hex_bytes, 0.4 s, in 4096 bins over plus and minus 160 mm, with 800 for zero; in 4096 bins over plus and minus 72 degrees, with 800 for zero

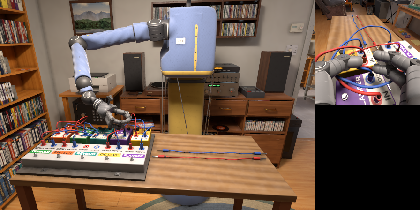R -162 410 902, 83 42 -37, -40 0 -92, 19, tips 0 -21 158, 15 20 159, -15 21 160. Base. Camera 537, 0 33 95, 100 1 0

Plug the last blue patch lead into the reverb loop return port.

820812791800800800DB28007C082880083A81980083381A8008017FE
